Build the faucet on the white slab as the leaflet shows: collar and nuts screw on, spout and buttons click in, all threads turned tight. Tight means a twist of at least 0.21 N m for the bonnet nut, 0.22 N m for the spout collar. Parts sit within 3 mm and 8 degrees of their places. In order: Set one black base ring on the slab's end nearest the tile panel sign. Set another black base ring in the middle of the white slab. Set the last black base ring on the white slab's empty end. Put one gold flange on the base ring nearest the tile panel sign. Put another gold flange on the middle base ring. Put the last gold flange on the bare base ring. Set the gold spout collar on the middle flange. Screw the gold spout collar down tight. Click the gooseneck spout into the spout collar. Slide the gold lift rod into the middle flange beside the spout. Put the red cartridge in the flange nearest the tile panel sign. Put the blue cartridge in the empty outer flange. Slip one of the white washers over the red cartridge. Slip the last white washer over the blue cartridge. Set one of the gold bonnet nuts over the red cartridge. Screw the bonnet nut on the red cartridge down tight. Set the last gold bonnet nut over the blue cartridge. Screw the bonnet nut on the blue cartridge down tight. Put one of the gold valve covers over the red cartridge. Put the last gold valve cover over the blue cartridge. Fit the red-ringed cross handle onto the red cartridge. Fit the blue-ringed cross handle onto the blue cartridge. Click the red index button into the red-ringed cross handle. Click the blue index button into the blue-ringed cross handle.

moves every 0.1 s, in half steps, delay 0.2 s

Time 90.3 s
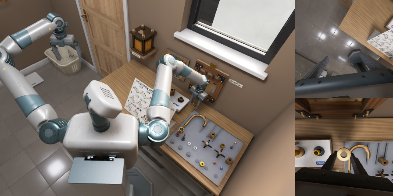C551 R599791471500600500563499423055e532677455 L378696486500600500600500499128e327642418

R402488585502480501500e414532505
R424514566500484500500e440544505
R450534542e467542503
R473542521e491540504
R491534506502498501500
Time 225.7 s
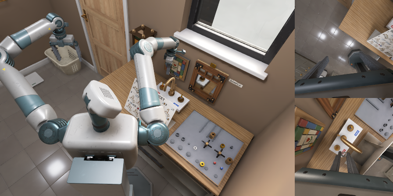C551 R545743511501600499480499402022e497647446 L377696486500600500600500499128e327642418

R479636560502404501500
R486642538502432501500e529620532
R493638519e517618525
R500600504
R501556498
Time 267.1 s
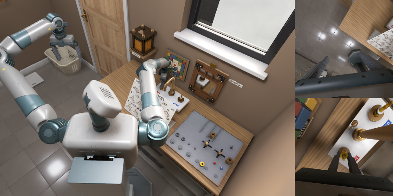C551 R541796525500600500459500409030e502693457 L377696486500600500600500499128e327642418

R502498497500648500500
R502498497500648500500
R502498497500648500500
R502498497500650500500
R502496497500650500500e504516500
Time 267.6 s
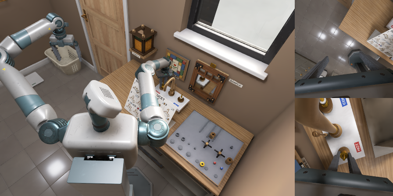C551 R541796525500600500403500477030e501696456 L377696486500600500600500499128e327642418

R502496497500650500500
R502496497500648500500
R502496497498648499500
R502496497498648499500
R502496497498650499500
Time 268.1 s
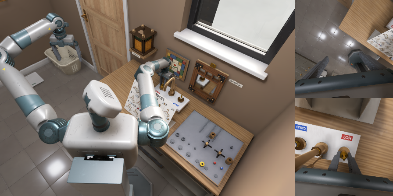C551 R541796525500600500429500570030e499698456 L377696486500600500600500499128e327642418

R502496497500650500500
R502496497500650500500
R502496497498642499500
R502496497498604499500e512506500
R502496497500560500500
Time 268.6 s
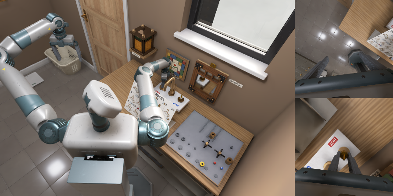C551 R541796525500600500522500598030e498700456 L377696486500600500600500499128e327642418

hold
hold
hold
hold
R502496497500490500510
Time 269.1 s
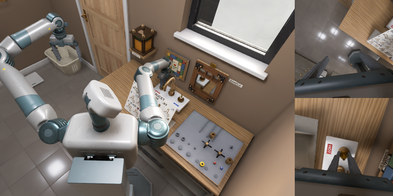C551 R541796525500600500563500578030e498700456 L377696486500600500600500499128e327642418

R502496497500476500509
R502496497500438500500
R500498496499400502500
R502500497500370500500
R502500497500358500500
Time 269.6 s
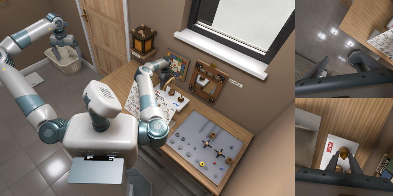C551 R541795525500600500548500588039e498700456 L377696486500600500600500499128e327642418

R502500497500354500500
R500498496500352500500
R502498497500350500500
R502498497500350500500
R502498497500352500500
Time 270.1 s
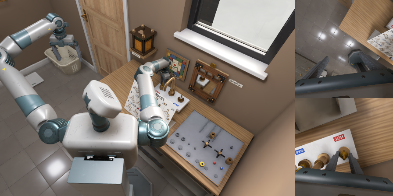C551 R541796525500600500456500590039e499699456 L377696486500600500600500499128e327642418

R501498498499352502500e520494503
R501498498499352502500
R502498497499350502500
R502496497502350501500
R500498496502350501500
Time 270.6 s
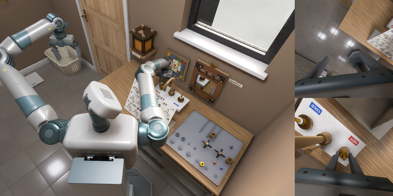C551 R541796525500600499400501510039e500697456 L377696486500600500600500499128e328643418

R499496497502352501500
R500498496500352500500
R502498497500352500500
R502500497500352500500
R504498498500350500500
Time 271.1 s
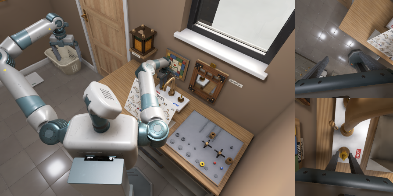C551 R541795525500600500439500421039e501694457 L377696486500600500600500499128e328643418

R502498497500350500500
R502498497500350500500e526492504
R500498496500358500500
R499498497499396502500
hold
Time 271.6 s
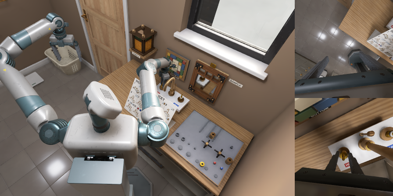C551 R541796525500600500544500410039e504690457 L377696486500600500600500499128e328643418

R502498497500476500500
hold
hold
hold
hold
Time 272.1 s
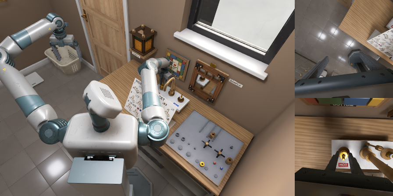C551 R541796525500600500566500425039e505689457 L377696486500600500600500499128e327643418

R502498497500510500461
R501498498500526500500
R501498498500564500500
R502498497500600500500
R502498497500628500500
R502498497500642500500
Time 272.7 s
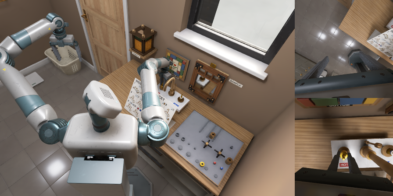C551 R540795525500600500556500417031e504690457 L377696486500600500600500499128e327643418

R502498497500648500500
R502498497500648500500
R503498495500648500500
R503498495500648500500
R503498495500650500500
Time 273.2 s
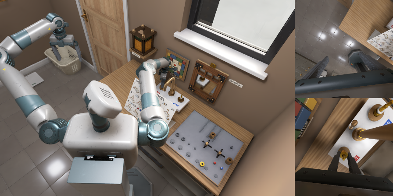C551 R540796525500600500459500409031e501693457 L377696486500600500600500499128e327643418

R503498495500650500500
R503498495500650500500
R503498495500648500500e508518503
R503498495500648500500
R503496495500650500500
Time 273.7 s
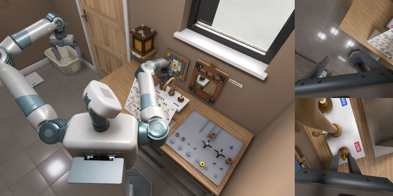C551 R541796525500600500403500477030e500696456 L377696486500600500600500499128e327643418

R503496495500650500500
R501496494500650500500
R500496496500648500500
R500496496500648500500
R500496496500648500500
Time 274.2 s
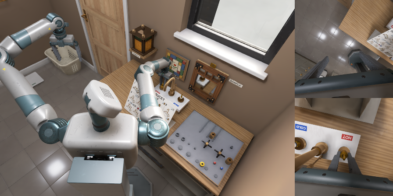C551 R541796525500600500429500570030e499698456 L377696486500600500600500499128e327642418

R500496496500650500500
R500496496500650500500
R502496497500642500500
R502496497500604500500
R502496497500560500500
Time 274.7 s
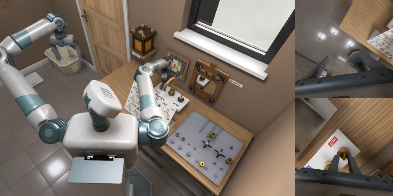C551 R541796525500600500522500598030e498700456 L377696486500600500600500499128e327642418

hold
hold
hold
hold
R502496497500490500510
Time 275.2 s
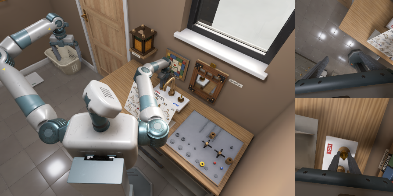C551 R541796525500600500563500578030e498701456 L377696486500600500600500499128e327642418

R502496497500476500509
R500498496499438502500e518494502
R500500496499400502500
R501498498500370500500
R501498498500358500500
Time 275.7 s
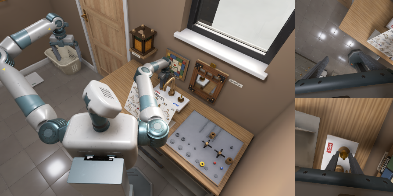C551 R541795525500600500554500584039e498701456 L377696486500600500600500499128e327642418

R502498497500354500500
R502498497500352500500
R502498497502352501500
R502498497502350501500
R502498497499350502500
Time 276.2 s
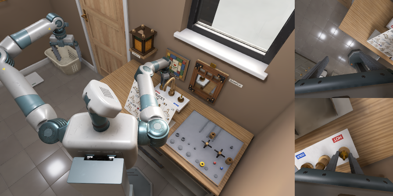C551 R541796525500600499465501594040e499699456 L377696486500600500600500499128e327642418

R502498497500350500500
R502498497500352500500
R502498497500352500500e515490502
R502498497500352500500
R501496498499352502500
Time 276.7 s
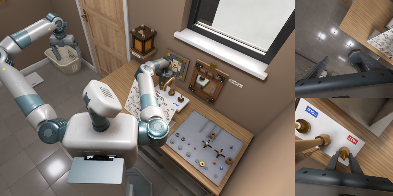C551 R541796525500600500402500520040e500697456 L377696486500600500600500499128e327642418

R501498498499350502500
R501498498499350502500
R500498496502350501500
R502498497502352501500
R500498496500352500500
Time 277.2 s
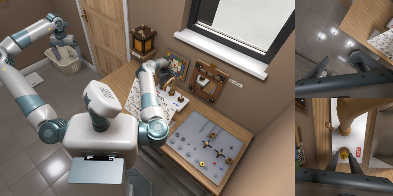C551 R541796525500600499431500427040e502694457 L377696486500600500600500499128e327642418

R502498497500352500500
R502498497500352500500
R502498497499358502500
R502498497500396500500
R499498497500440500500
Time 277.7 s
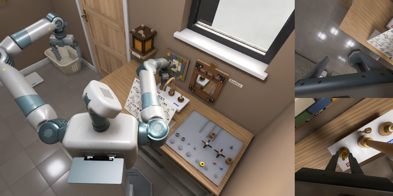C551 R541796525500600500534500406040e504691457 L377696486500600500600500499128e327642418

hold
R499498497500492500500
hold
R502498497
hold
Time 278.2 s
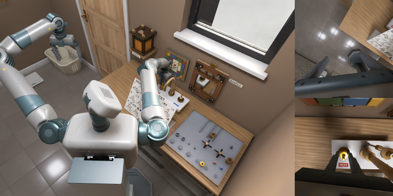C551 R541796525500600500565500424039e504690457 L377696486500600500600500499128e327643418

R502498497500506500461
R502498497500516500500
R502498497500542500500
R502498497500582500500
R502498497500616500500
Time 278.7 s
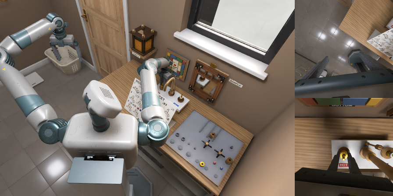C551 R541796525500600500562500422030e504690457 L377696486500600500600500499128e327643418

R502498497500638500500
R502498497500644500500
R502498497500648500500e503518499
R502498497500648500500
R502498497500650500500
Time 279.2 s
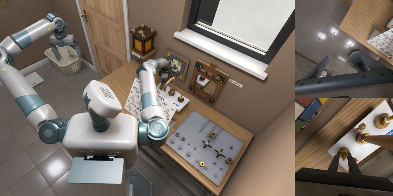C551 R541796525500600500488500401030e502692457 L377696486500600500600500499128e327642418

R502498497500650500500
R502498497500648500500
R502496497500648500500
R502496497500648500500
R502496497500650500500
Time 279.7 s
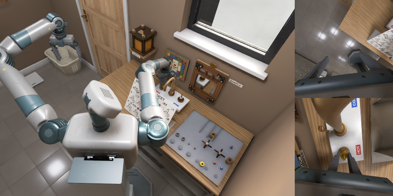C551 R541796525500600500409500458030e501695457 L377696486500600500600500499128e327643418

R502496497500650500500
R502496497500650500500
R502496497500648500500
R502496497500648500500
R502496497498648499500
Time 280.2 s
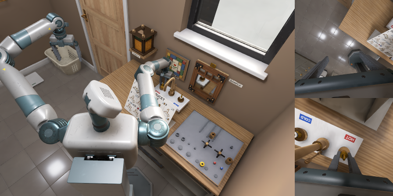C551 R541796525500600500416500555030e499697456 L377696486500600500600500499128e327643418

R502496497498650499500
R502496497498650499500e510512499
R502496497500650500500
R502496497500648500500
R502496497500624500500
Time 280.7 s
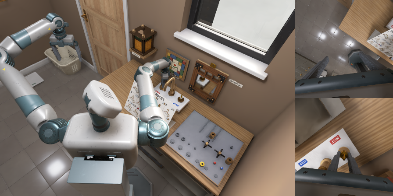C551 R541796525500600500502500600030e498700456 L377696486500600500600500499128e327643418

R502496497500582500500
hold
hold
hold
hold
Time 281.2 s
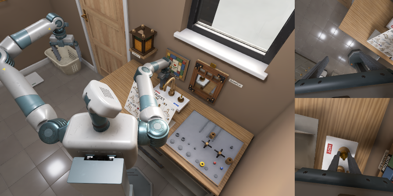C551 R541796525500600500562500578030e498700456 L377696486500600500600500499128e327642418

R502496497500490500510
R502496497500476500509
R500498496499444502500
R500500496499412502500
R502498497500388500500
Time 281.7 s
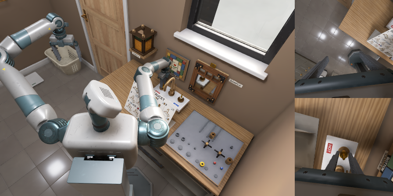C551 R541795525500600500557500582039e498700456 L377696486500600500600500499128e327642418

R502498497500376500500
R502498497500372500500
R502498497500370500500
R502498497500370500500e513492501
R502498497502370501500
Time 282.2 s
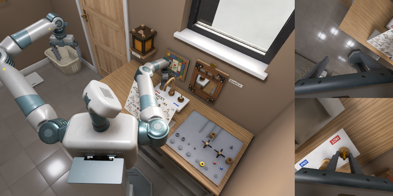C551 R541796525500600499476501597039e499700456 L377696486500600500600500499128e327642418

R502498497502370501500
R502498497500370500500
R501498498500372500500
R501498498500378500500
R501498498500410500500
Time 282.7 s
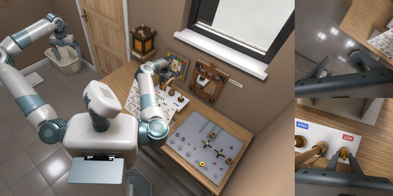C551 R541796525500600500410500544039e499697456 L377696486500600500600500499128e327643418

hold
hold
hold
hold
hold
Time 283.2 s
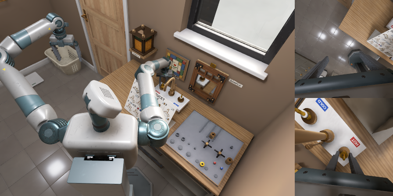C551 R541796525501600500400501506039e500696456 L377696486500600500600500499128e327643418

R502498497500508500461
R502498497500524500500
R502498497500564500500
R502498497500602500500
R502498497500632500500
R502498497500646500500
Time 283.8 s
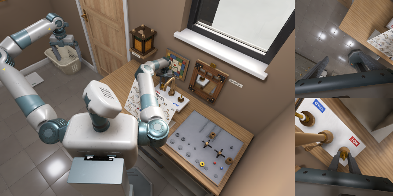C551 R541796525501600500401501517031e500697456 L377696486500600500600500499128e327643418

R502498497500650500500
R502498497500652500500
R502496497500652500500
R502496497500646500500
R500498496500610500500
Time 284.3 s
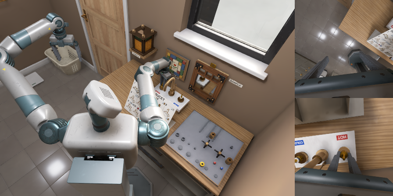C551 R541796525500600499465501594031e499700456 L377696486500600500600500499128e327643418

hold
hold
R502498497500510500500
hold
hold
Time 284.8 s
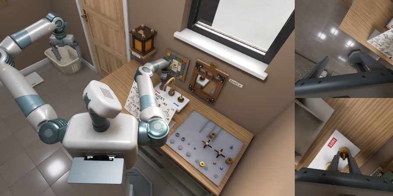C551 R541796525500600500520500598031e498701456 L377696486500600500600500499128e327643418

hold
R502498497500502500515
hold
hold
hold
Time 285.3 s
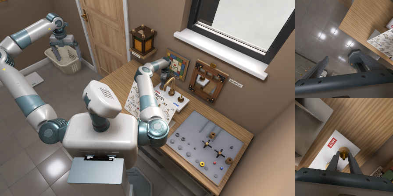C551 R541796525500600500522500598045e498701456 L377696486500600500600500499128e327643418

R502482497e507488500
R502456497
R503418499
R504384500
R509360501
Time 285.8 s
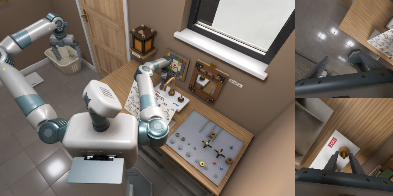C551 R541792525500600500522500597045e498699456 L377696486500600500600500499128e327642418

R512348503
R520348494500502500500
R532354480500504500500
R547366459500508500500
R561378439500510500500
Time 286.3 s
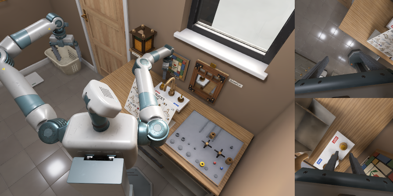C551 R543765525500600500523500597045e496684455 L377696486500600500600500499128e327642418

R575392422500514500500e507426488
R584404411499516502500e516428486
R591426399499518502500
R595450389497518501500
R592474378498518499500
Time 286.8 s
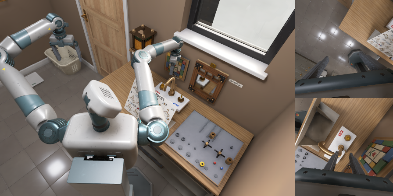C551 R555743513500600501531500595045e495668453 L377696486500600500600500499128e327642418

R583494370498520499500
R572510361498520499500
R559518356498520499500e500486496
R545522352498520499500e499484494
R531524348498520499500
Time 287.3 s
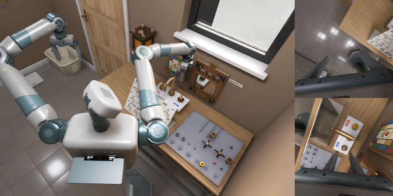C551 R571739489500600500543500590045e497659451 L377696486500600500600500499128e327643418

R521526346498520499500
R513526343498520499500
R507530344498520499500e502492497
R506536346497520501500
R506548351497520501500
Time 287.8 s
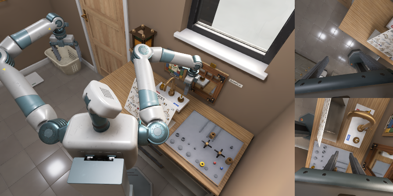C551 R577745456500600501556499583045e495655449 L377696486500600500600500499128e327643418

R511560354497520501500
R517570360498518499500
R524576364498518499500e579534521
R530580368498518499500
R537580370497518501500
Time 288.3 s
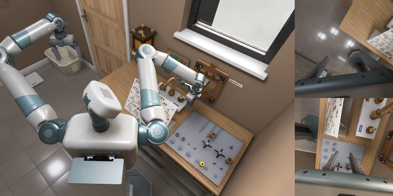C551 R578757428500600501566500575045e504658451 L377696486500600500600500499128e328643418

R540582372497518501500
R543582371498518499500
R546582373500518500500
R546580373500518500500e650584494
R548580374500518500500e652586484
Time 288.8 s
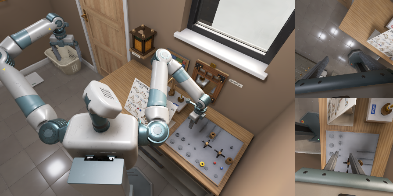C551 R585771406500600500574500567045e524666454 L377696486500600500600500499128e327643418

R546580373498518499500e648592470
R546580373498518499500
R546580373498518499500
R546578373501520498500
R546576373501520498500
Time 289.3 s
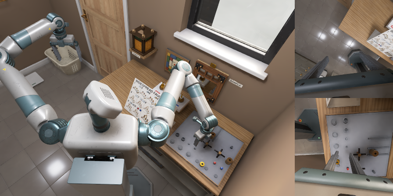C551 R594788382499600500582501558045e555684450 L378696486500600500600500499128e327643418

R543574385501518498500
R534576411
R521570440498508499500e552556455
R510554469
R501534487
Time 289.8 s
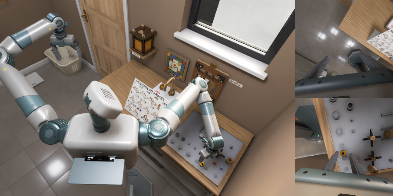C551 R602803360500600501588500548045e580703435 L378696486500600500600500499128e328643418

hold
R499506497500500500500
R499500497
hold
hold
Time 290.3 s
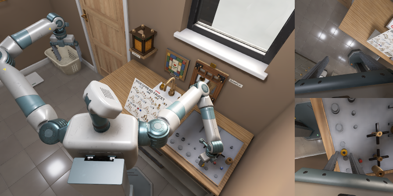C551 R603809358500600500588500547045e584708432 L378696486500600500600500499128e328643418

hold
hold
R498498499
R497498501
hold
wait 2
